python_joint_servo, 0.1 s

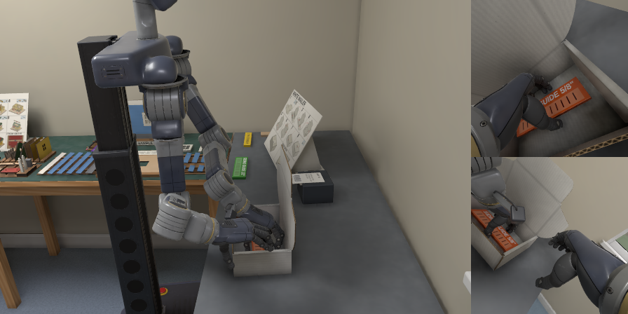R joints 93 12 -7 100 64 -113 -78, 260 -454 136, 32 11 -94, 89 29 34, 83, tips 15 -2 124, 21 96 125, 4 96 125, -12 96 122, -27 93 108. L joints -56 45 -46 48 -7 -82 90, 321 -274 17, 2 0 -100, -100 6 -2, 70, tips 15 -2 124, 23 -87 125, 6 -87 125, -10 -40 64, -21 -39 58. Torso joints 601. Base. Camera 190 -1266 749, 6 91 -40, 100 -9 -5
right.servo_j([1.620, 0.208, -0.114, 1.743, 1.110, -1.978, -1.364])
right.gripper.move(0.083)
right.move_thumb(0.015, -0.002, 0.124)
right.move_index(0.021, 0.096, 0.125)
right.move_middle(0.004, 0.096, 0.125)
right.move_ring(-0.012, 0.096, 0.122)
right.move_little(-0.027, 0.093, 0.108)
left.servo_j([-0.975, 0.789, -0.808, 0.831, -0.127, -1.427, 1.569])
left.gripper.move(0.070)
left.move_thumb(0.015, -0.002, 0.124)
left.move_index(0.023, -0.087, 0.125)
left.move_middle(0.006, -0.087, 0.125)
left.move_ring(-0.010, -0.040, 0.064)
left.move_little(-0.021, -0.039, 0.058)
torso.move(0.601)
base.move(0.000, 0.000, 0.000)

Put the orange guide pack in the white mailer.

right.gripper.move(0.084)
right.move_ring(-0.012, 0.097, 0.122)
right.move_little(-0.027, 0.097, 0.106)
left.servo_j([-0.975, 0.789, -0.809, 0.830, -0.128, -1.426, 1.570])
left.gripper.move(0.050)
left.move_thumb(0.016, -0.018, 0.124)
left.move_index(0.023, -0.080, 0.125)
left.move_middle(0.006, -0.080, 0.124)
left.move_ring(-0.010, -0.041, 0.062)
left.move_little(-0.021, -0.040, 0.056)
